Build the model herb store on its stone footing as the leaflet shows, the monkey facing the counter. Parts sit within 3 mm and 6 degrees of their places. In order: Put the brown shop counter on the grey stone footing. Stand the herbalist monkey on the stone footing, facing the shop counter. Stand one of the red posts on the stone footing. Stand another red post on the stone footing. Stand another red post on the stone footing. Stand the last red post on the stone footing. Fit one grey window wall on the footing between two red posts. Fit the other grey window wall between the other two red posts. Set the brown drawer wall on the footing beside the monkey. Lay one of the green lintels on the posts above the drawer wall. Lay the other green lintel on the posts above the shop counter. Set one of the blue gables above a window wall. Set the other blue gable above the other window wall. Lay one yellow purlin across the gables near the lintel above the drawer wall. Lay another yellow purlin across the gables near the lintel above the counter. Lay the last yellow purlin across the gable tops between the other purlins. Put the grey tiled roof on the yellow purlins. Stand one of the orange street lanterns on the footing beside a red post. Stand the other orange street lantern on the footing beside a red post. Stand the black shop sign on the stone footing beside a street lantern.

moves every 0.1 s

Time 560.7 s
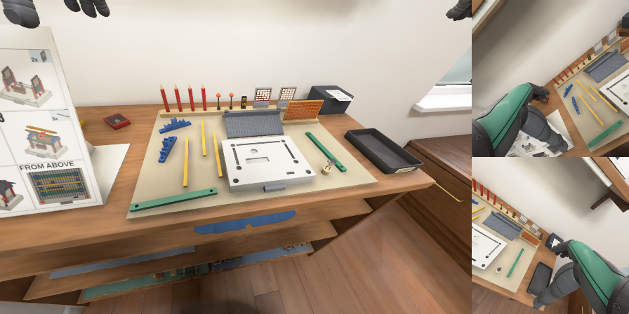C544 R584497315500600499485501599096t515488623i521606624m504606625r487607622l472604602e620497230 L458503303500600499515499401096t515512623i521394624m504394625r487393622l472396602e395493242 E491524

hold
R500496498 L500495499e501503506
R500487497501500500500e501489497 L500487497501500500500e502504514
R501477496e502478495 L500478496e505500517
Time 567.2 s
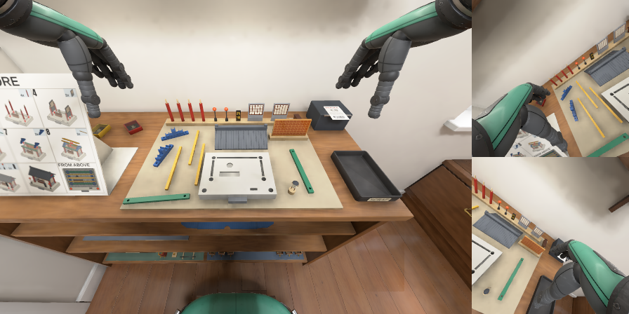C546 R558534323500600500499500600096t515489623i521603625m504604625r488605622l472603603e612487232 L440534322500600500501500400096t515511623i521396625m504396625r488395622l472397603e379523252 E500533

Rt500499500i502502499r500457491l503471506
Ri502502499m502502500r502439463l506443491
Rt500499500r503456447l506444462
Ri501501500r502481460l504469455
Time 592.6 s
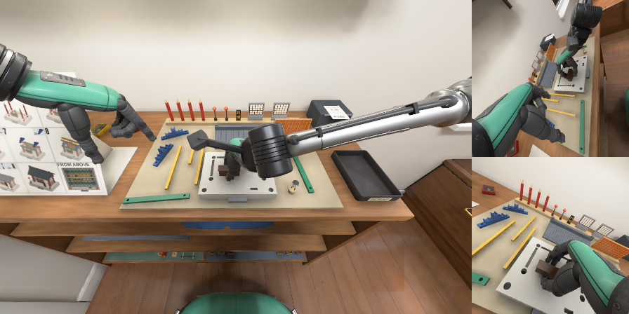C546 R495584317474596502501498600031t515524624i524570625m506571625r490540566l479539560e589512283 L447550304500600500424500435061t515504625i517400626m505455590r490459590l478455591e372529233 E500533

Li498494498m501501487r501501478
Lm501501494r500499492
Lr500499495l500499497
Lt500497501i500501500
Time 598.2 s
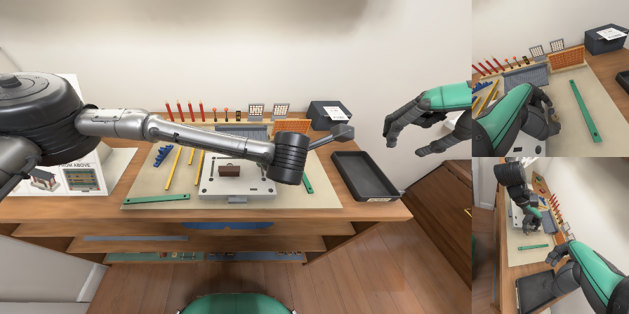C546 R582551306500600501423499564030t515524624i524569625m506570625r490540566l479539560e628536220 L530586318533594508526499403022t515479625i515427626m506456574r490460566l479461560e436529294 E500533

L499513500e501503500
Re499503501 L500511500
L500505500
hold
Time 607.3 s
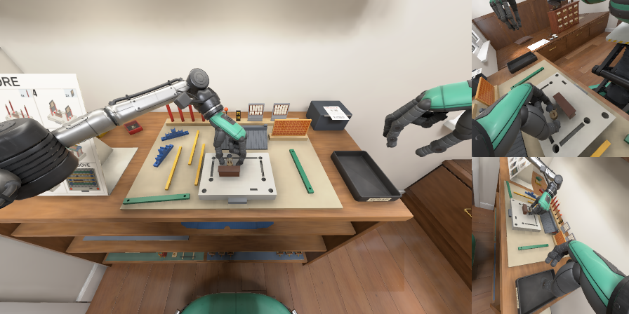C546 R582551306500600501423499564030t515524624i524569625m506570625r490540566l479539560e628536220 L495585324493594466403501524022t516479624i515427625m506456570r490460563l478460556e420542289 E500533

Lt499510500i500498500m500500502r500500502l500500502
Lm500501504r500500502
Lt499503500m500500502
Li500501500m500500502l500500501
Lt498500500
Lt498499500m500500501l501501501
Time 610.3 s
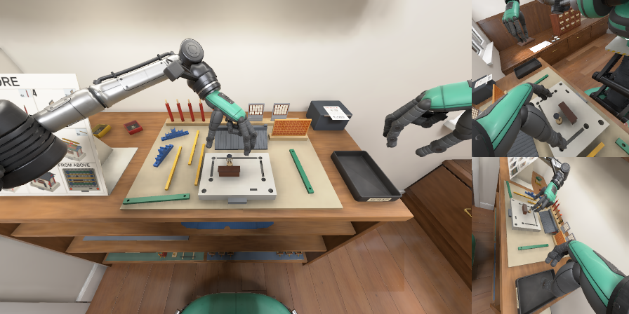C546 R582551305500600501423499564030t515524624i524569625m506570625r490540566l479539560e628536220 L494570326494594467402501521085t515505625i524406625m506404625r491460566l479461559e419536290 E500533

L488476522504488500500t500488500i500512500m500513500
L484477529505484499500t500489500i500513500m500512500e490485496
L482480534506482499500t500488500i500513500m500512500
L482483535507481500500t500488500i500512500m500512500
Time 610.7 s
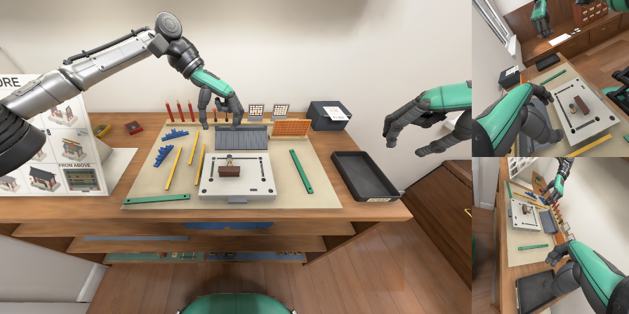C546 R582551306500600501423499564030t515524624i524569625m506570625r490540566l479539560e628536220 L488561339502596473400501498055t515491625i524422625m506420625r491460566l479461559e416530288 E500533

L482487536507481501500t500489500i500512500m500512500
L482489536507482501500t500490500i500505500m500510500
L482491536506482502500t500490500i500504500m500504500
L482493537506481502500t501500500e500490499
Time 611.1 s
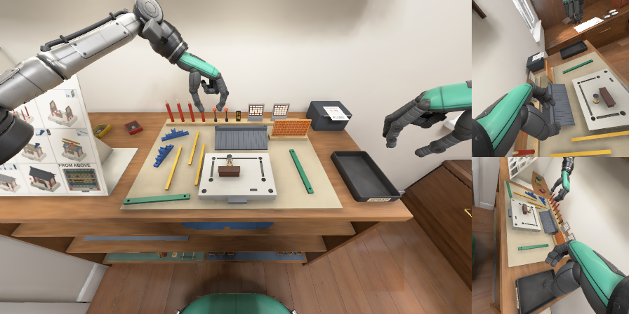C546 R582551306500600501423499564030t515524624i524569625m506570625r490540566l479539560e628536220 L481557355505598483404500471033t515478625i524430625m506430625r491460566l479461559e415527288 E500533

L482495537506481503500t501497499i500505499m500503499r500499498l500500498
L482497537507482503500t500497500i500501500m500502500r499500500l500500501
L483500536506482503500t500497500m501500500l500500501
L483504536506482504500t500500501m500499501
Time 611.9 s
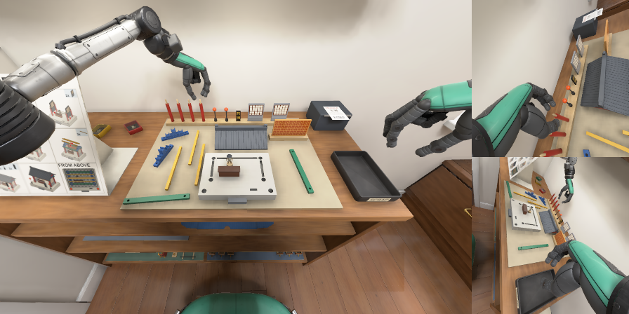C546 R582551305500600501423499564030t515524624i524569625m506570625r490540566l479539560e628536220 L467564384500600499429499430026t515474624i524432625m506433625r490460565l479461559e422525290 E500533

L497526509502496501500i500499500r500500501l500500501
L499518503
hold
L500502499
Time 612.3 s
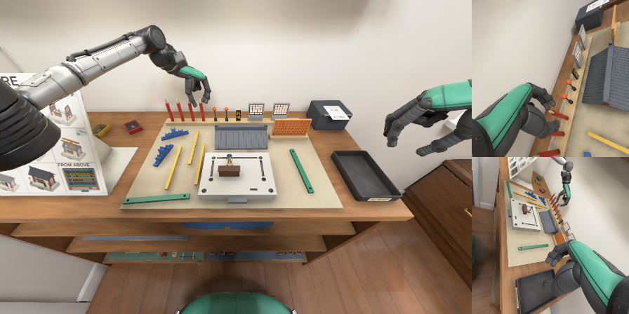C546 R582550305500600501423499564030t515524624i524569625m506570625r490540566l479539560e628536220 L466570386500600500431500428028t515475625i524432625m506432625r490460566l478461560e422528291 E500533

hold
hold
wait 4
L500506500
L500512500499500500500
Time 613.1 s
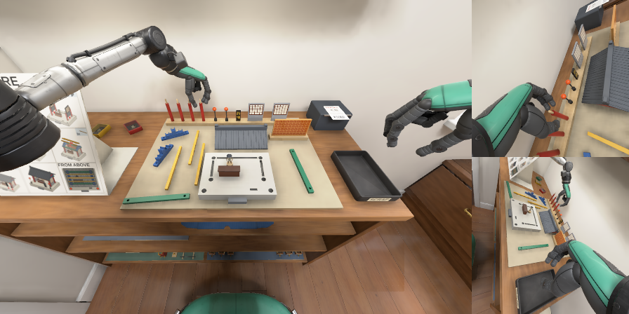C546 R582550305500600501423499564030t515524624i524569625m506570625r490540566l479539560e628536220 L466571386500600500431500428028t515475625i524432625m506432625r490460566l478461560e422528291 E500533

L500516500
L500515501
L500512500
L500510500
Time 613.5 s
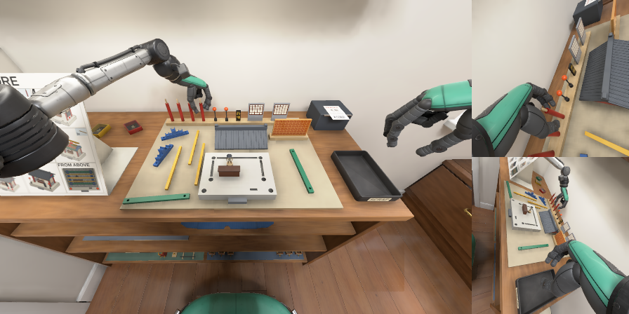C546 R582550305500600501423499564030t515524624i524569625m506570625r490540566l479539560e628536220 L467578386500600499431499428028t515475625i524432625m506432625r490460566l478461560e422531291 E500533

L499506500
hold
hold
Lt500496500i500502500m500503500
Lt500494500i500505500m500505500
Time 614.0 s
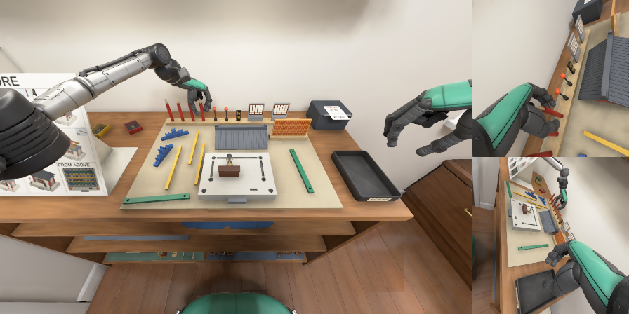C546 R582550305500600501423499564030t515524624i524569625m506570625r490540566l479539560e628536220 L466579386500600499431499428025t515473625i524433625m506434625r490460566l478461560e422532291 E500533

Lt500494500m500505500
Lt500495500i500505500m500505500
Lt500495500i500505500m500505500
Lt500495500i500505500m500505500
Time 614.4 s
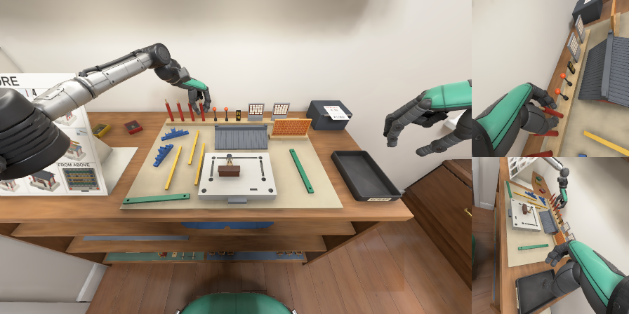C546 R582550305500600501423499564030t515524624i524569625m506570625r490540566l479539560e628536220 L466579386500600499431499428011t515466625i524439625m506440625r490460566l478461560e422532291 E500533

Lt500495500i500505500m500505500
Lt500495500i500505500m500505500
Li500505500m500505500
Lt500496498i499502499m500501499
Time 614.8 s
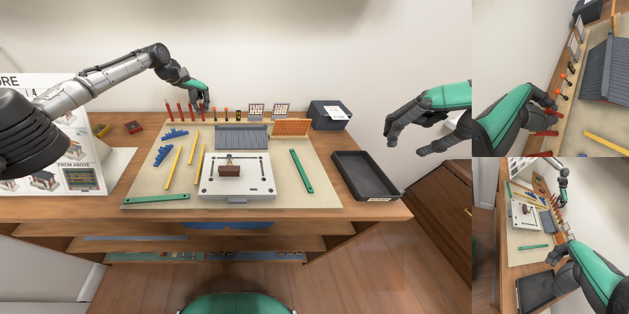C546 R582550305500600501423499564030t515524624i524569625m506570625r490540566l479539560e628536220 L466579386500600499431499428005t515464625i524443626m506445626r490460566l478461560e422532291 E500533

Lt501491497i499503498m500502498r500499498l501500498
Lt501488495i499504498m500504497r500500497l501500497
Lt501489496i499505498r500500497
Lr500500497l501500497
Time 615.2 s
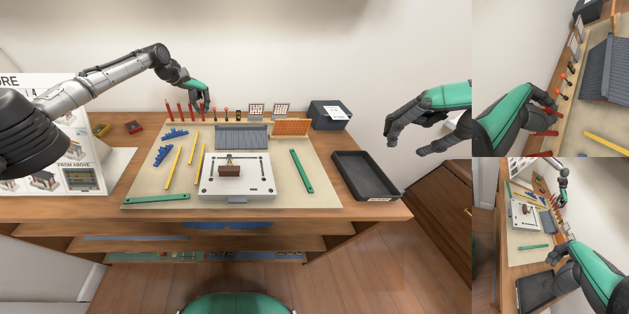C546 R582550305500600501423499564030t515524624i524569625m506570625r490540566l479539560e628536220 L466579386500600499431499428003t516461624i524443625m506444625r490460563l479461557e422532291 E500533

Lt500491497i498506498r500500497
Lr500500497l501500498
Lr500500497l500500498
L500498499
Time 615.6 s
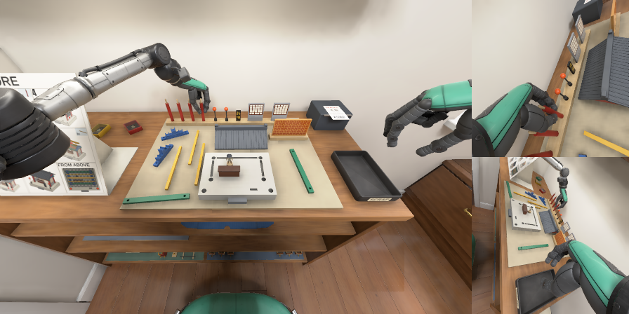C546 R582550305500600501423499564030t515524624i524569625m506570625r490540566l479539560e628536220 L466579386500600499431499428003t516461624i524442625m506444625r490460560l479461554e422532291 E500533

L500493499r500499497l500500498
L500487499
L502481493499500500500
L505479484498500500500r499499499l500499499
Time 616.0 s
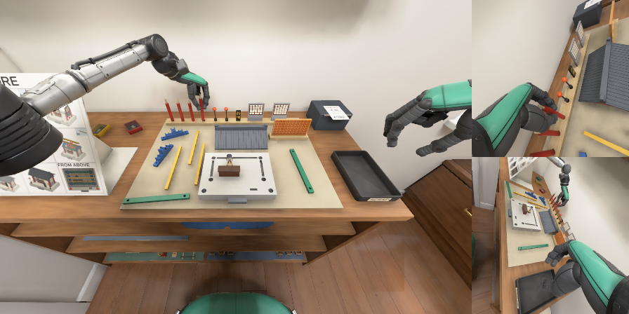C546 R582550305500600501423499564030t515524624i524569625m506570625r490540566l479539560e628536220 L467574384500600499431499428003t515461624i524442625m506444625r490459557l479461553e421530290 E500533

L508480471497500500500e475486490
L511483460496500500500e470485487
L513485454495500500500r500499499l500499499e470488484
L514488452494501500500e474490484
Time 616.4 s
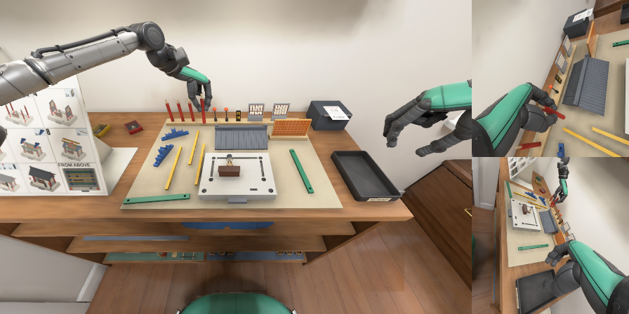C546 R582551305500600501423499564030t515524624i524569625m506570625r490540566l479539560e628536220 L472567367500600493431495428003t515461624i524442625m506444625r490458557l478459552e410525285 E500533

L514490451494501499500
L514491451494500499500
L514492451495500500500
L514493452495500500500
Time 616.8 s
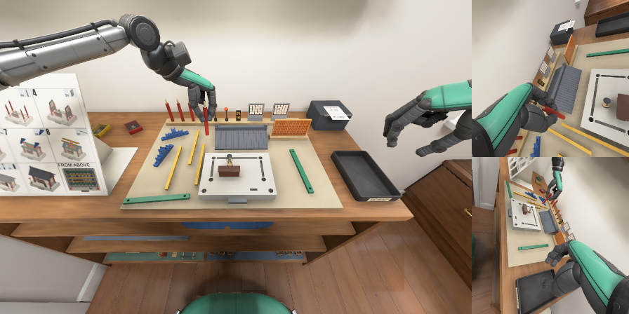C546 R582550305500600501423499564030t515524624i524569625m506570625r490540566l479539560e628536220 L478563346500599487430490429003t515461624i524442625m506444625r490458556l478459551e400522279 E500533

L514498454494500500500e488493489
L512502459495500500500
L508510472
L504517486498500500500
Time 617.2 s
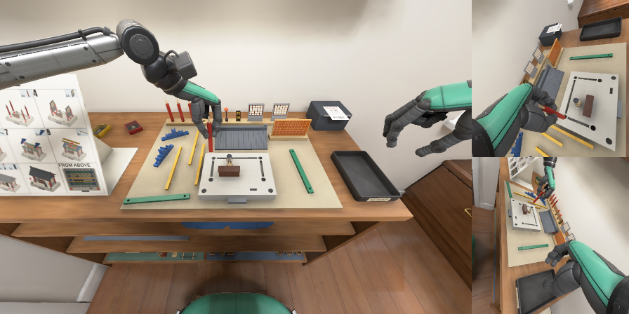C546 R582551306500600501423499564030t515524624i524569625m506570625r490540566l479539560e628536220 L482566332500598482431487429003t515461624i524442625m506444625r490458556l478459551e396521275 E500533

L501519496
L500515499
L500508500
hold
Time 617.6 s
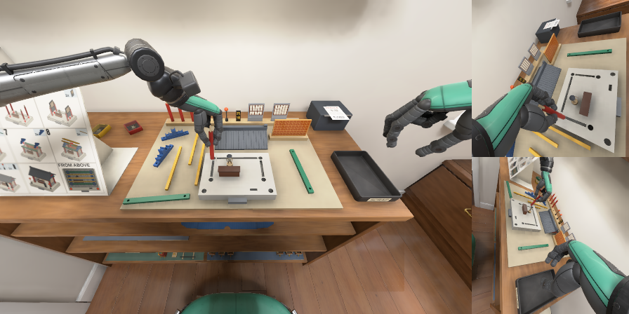C546 R582551305500600501423499564030t515524624i524569625m506570625r490540566l479539560e628536220 L482571331500598481431486429003t515461624i524442625m506444625r490458556l478459551e395523275 E500533

hold
hold
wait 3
L500500501500500499500
L500502503501500498500
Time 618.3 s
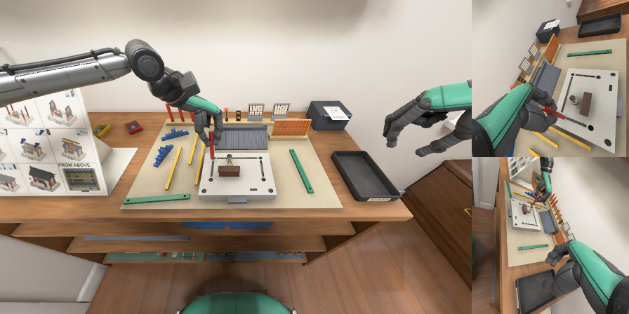C546 R582551306500600501423499564030t515524624i524569625m506570625r490540566l479539560e628536220 L482571331501598481431486429003t515461624i524442625m506444625r490458556l478459551e395524275 E500533

L499503504501500498500
L499503504501501498500
L499503504501501497500
L499503503
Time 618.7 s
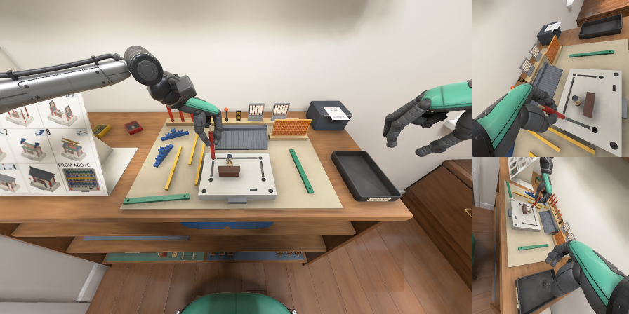C546 R582551306500600501423499564030t515524624i524569625m506570625r490540566l479539560e628536220 L482573333504598482429490430003t515461624i524442625m506444625r490458556l478459551e395525274 E500533

L500504502
L501503501t500492498i499507498r500499499l500499500
L500502501
hold
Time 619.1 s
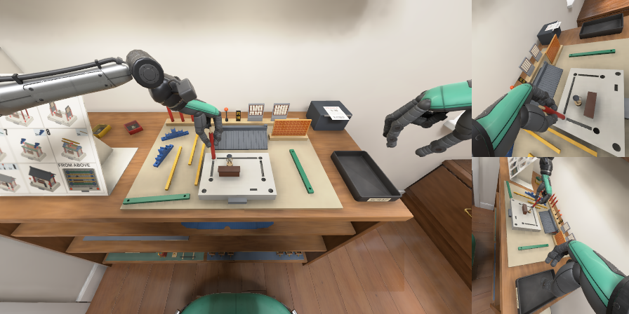C546 R582551305500600501423499564030t515524624i524569625m506570625r490540566l479539560e628536220 L482574334504598482429490430003t515462624i524443625m506445625r490457556l478458551e395526275 E500533

L500500501
L500500502
L500500502
L500500500503500500500
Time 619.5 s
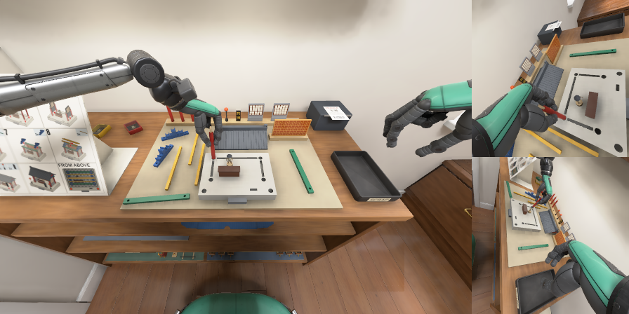C546 R582551306500600501423499564030t515524624i524569625m506570625r490540566l479539560e628536220 L482574334504598482429490430003t515462625i524443625m506445625r490457556l478458551e395526275 E500533

L500500496507500500500
L499500493510500500500
L500500492510500500500
L500500493510500500500
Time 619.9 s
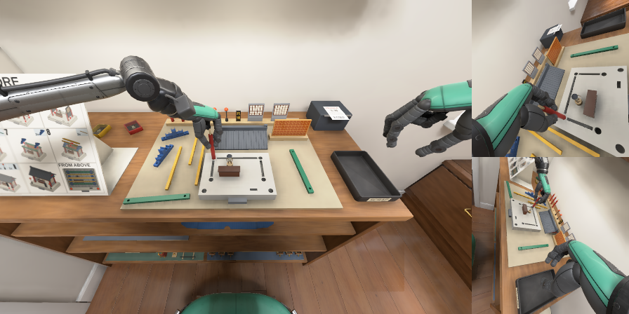C546 R582551306500600501423499564030t515524624i524569625m506570625r490540566l479539560e628536220 L482574332504600496429500429003t515462625i524443625m506445625r490457556l478458551e392526272 E500533

L500501494508500500500
L500503496
L500504498501500500500e498498498
L501504499
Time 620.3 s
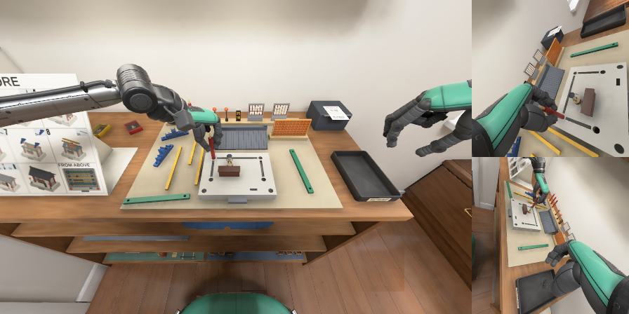C546 R582551305500600501423499564030t515524624i524569625m506570625r490540566l479539560e628536220 L482576331504600502429504429003t515462625i524443625m506445625r490457556l478458551e390526269 E500533

L500504500
L500505499
L500504500
L500504500
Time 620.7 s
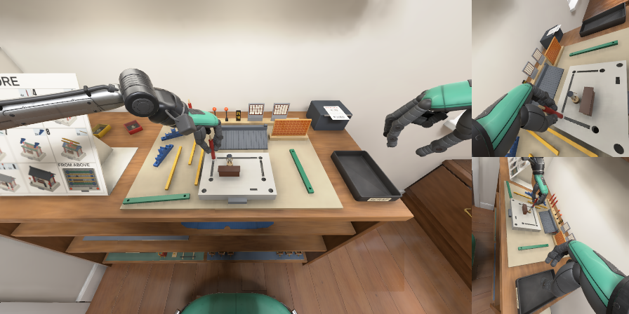C546 R582550305500600501423499564030t515524624i524569625m506570625r490540566l479539560e628536220 L482577331504600501429504429003t515462625i524443625m506445625r490457556l478458551e390527270 E500533

L500503500
hold
hold
Lt500494498i499503498m500502499
Lt500499500i500501500m500501500
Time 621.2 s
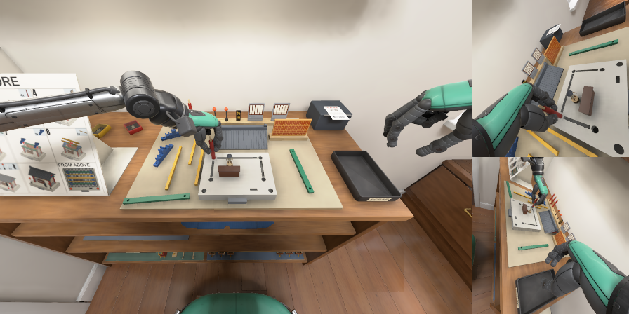C546 R582550305500600501423499564030t515524624i524569625m506570625r490540566l479539560e628536220 L482578331504600501429504429003t515462625i524443625m506445625r490457556l478458551e390527270 E500533

Lt500501500i500499500m500499500
Lt500502500i500499500m500498500
Lt500502500i500498500m500497500
Lt500502500i500497500m500497500
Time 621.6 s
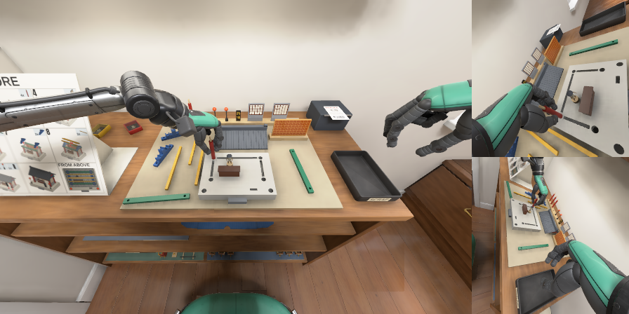C546 R582550305500600501423499564030t515524624i524569625m506570625r490540566l479539560e628536220 L482578331504600501429504429008t515465625i524441626m506443625r490457556l478458551e390527270 E500533

Lt500507500i500493500m500493500r500502502l500501502
Lt500508500m500492500r500501503l500501503
Lr500500505l501502505
Li499498500r500501506l501501503
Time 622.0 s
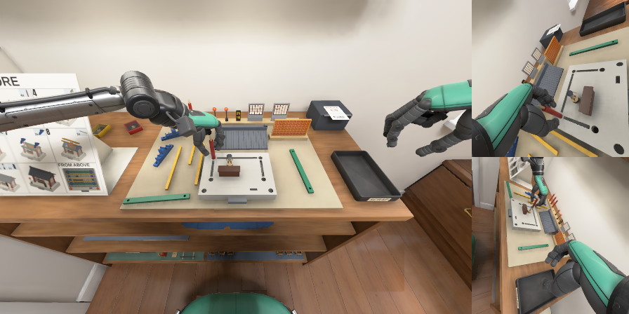C546 R582550305500600501423499564030t515524624i524569625m506570625r490540566l479539560e628536220 L482578331504600501429504429022t515472625i524434626m507435625r490458559l478459554e390527270 E500533

Lr500501503l501502503
Lr500500502l501501503
Lr500500502
hold
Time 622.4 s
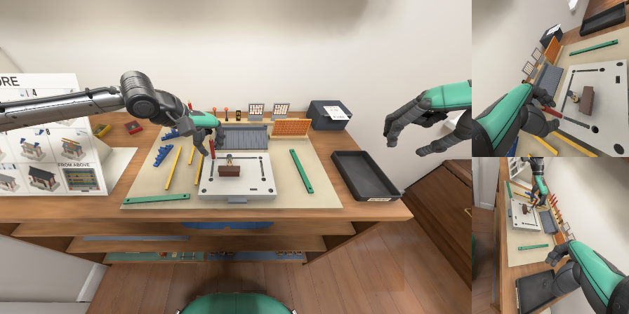C546 R582550305500600501423499564030t515524624i524569625m506570625r490540566l479539560e628536220 L482578331504600501429504429024t515473625i523434626m507434625r490459563l479461558e390527270 E500533

Lr500500502l500500501
Lr500500502l500500501
hold
L500496500r500501501
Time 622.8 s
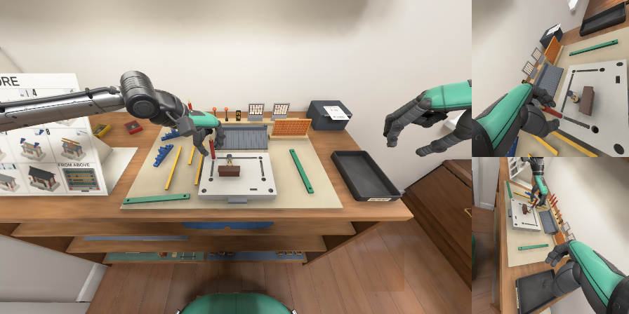C546 R582550305500600501423499564030t515524624i524569625m506570625r490540566l479539560e628536220 L482578331504600501429504429024t515473625i523434626m507434625r490459566l479461559e390527270 E500533

L500487500
L500476500
L500467499
L497463505500499500500t500502500i500498500m500498501
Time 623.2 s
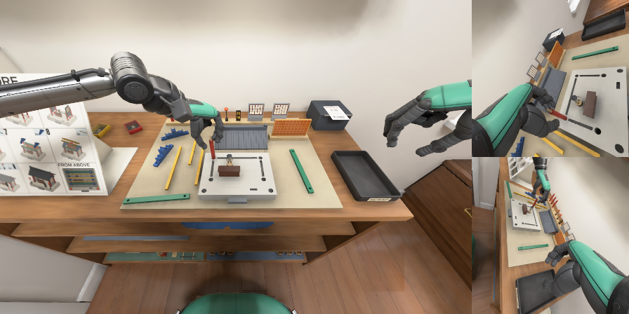C546 R582550305500600501423499564030t515524624i524569625m506570625r490540566l479539560e628536220 L482569331504600502429504429024t515473625i523434626m507434625r490460566l479461559e390524269 E500533

L490465520500497500500e505487503
L483471535499495501500m500498500e509488507
L479480545499493501500e511493510
L477487550500493501500e514497513
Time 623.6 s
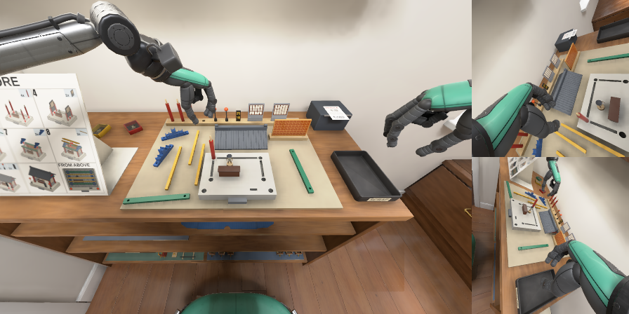C546 R582550305500600501423499564030t515524624i524569625m506570625r490540566l479539560e628536220 L476557344503600501434503425028t515475625i523432626m507432625r490460566l479461559e393520272 E500533

L476493551500493501500e516497514
L476494551500493501500
L476500551500493501500
L476506551500493501500
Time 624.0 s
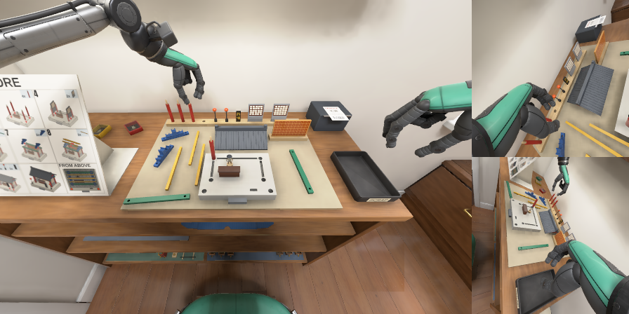C546 R582551306500600501423499564030t515524624i524569625m506570625r490540566l479539560e628536220 L465555366502600500442501418028t515475625i523432626m507431625r490460566l479461559e401520279 E500533

L476513550500493501500
L479522544500494501500
L485530531501495501500
L491532519
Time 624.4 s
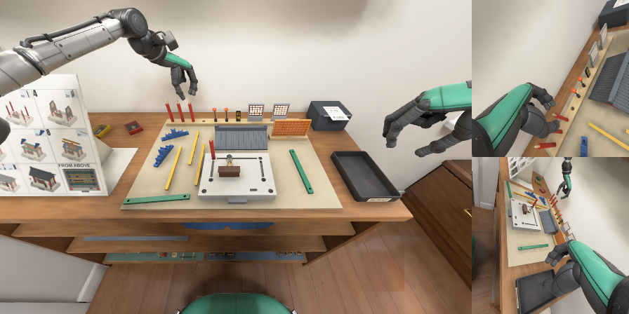C546 R582551306500600501423499564030t515524624i524569625m506570625r490540566l479539560e628536220 L457563383501600499449500414028t515475625i523432626m507431625r490460566l479461559e412524286 E500533

L496526508e503508503
L499517502
L500507500
hold
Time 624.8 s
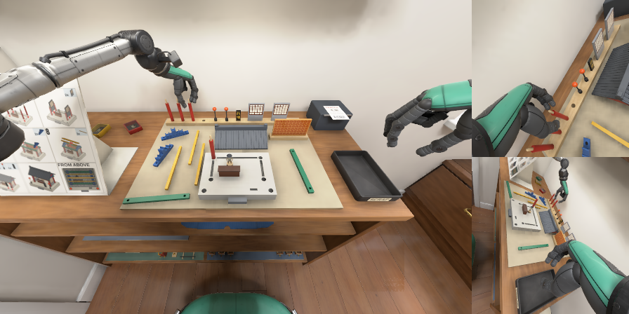C546 R582550305500600501423499564030t515524624i524569625m506570625r490540566l479539560e628536220 L456571385501600500450500413028t515475625i523432626m507431625r490460566l479461559e413527287 E500533

hold
hold
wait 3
L500506500499499501500
L500513500
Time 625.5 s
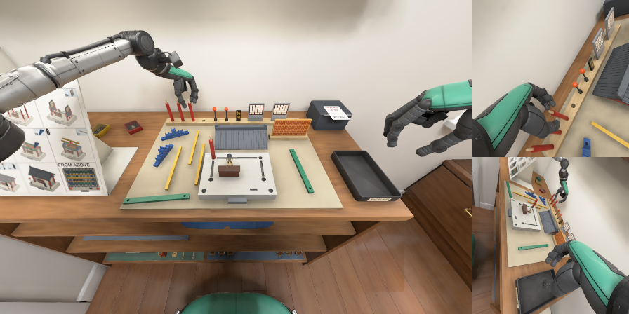C546 R582550305500600501423499564030t515524624i524569625m506570625r490540566l479539560e628536220 L456572386500600500450500413028t515475625i523432626m507431625r490460566l479461559e413527287 E500533

L500516500
L500515500
L500513500
L500510499
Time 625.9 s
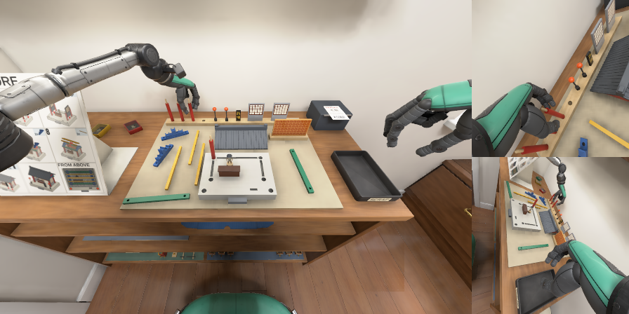C546 R582550305500600501423499564030t515524624i524569625m506570625r490540566l479539560e628536220 L456578386500600499451499413028t515475625i523432626m507431625r490460566l479461559e413530287 E500533

L500506499
hold
hold
Lt500495500i500503500m500503500
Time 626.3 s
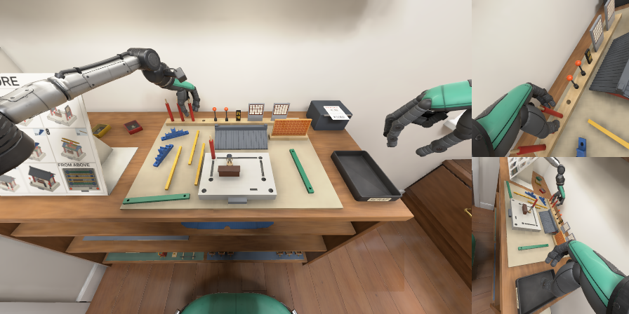C546 R582550305500600501423499564030t515524624i524569625m506570625r490540566l479539560e628536220 L456580385500600499451499413028t515475625i523432626m507431625r490460566l479461559e413530287 E500533

Lt500493500i500506500m500505500
Lt500493500m500505500
Lt500494500i500506500m500505500
Lt500494500i500506500m500505500
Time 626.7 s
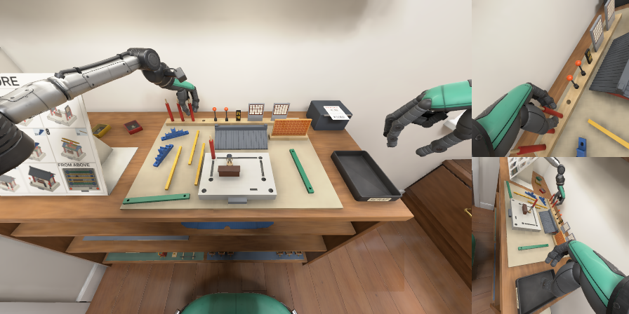C546 R582550305500600501423499564030t515524624i524569625m506570625r490540566l479539560e628536220 L456580385500600499451499413013t515466625i524439626m507438625r490460566l479461559e413530287 E500533

Lt500494500i500506500m500505500
Lt500494500i500506500m500505500
Li500506500m500505500
Lt500496498i500502499m500501499
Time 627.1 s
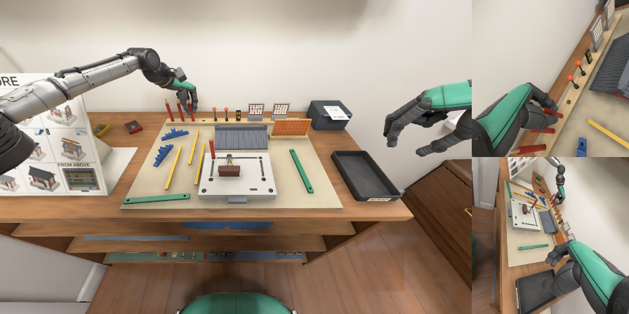C546 R582550305500600501423499564030t515524624i524569625m506570625r490540566l479539560e628536220 L456580386500600499451499413005t515463626i524444626m507442626r490460566l479461559e413530287 E500533

L500500500t501491497i499503498m499503498r500500498l500500499
Lt501487495i499504497m499504497r500500497l501500497
Lt501489496r500500497
Li499505499m500506498r500500497l501499497
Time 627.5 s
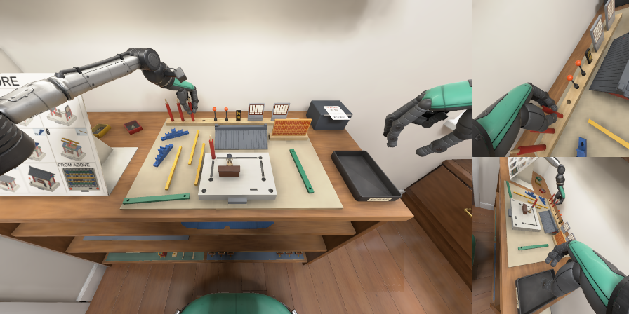C546 R582550305500600501423499564030t515524624i524569625m506570625r490540566l479539560e628536220 L456580386500600499451499413002t515460624i524445625m506441625r490460563l479461557e413530287 E500533

Lt501491497r500500497
Lr500500497l500500498
L500498500m500506497r500500497l500500498
L500492500
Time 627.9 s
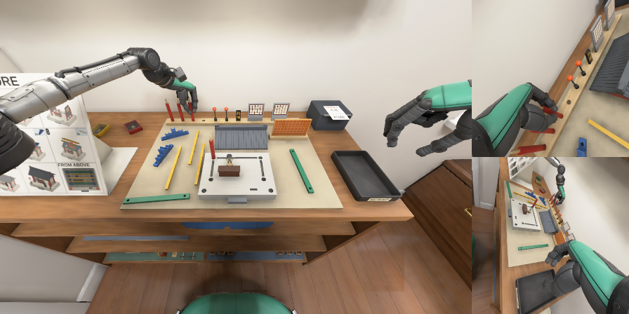C546 R582550305500600501423499564030t515524624i524569625m506570625r490540566l479539560e628536220 L456579386500600499451499413002t515461624i524445626m506442625r490460560l479460554e413530287 E500533

L501485499r500499497l500499498
L505478495
L511474489499500500500
L522473480498500499500i499504498r499499499l500499499e494483496
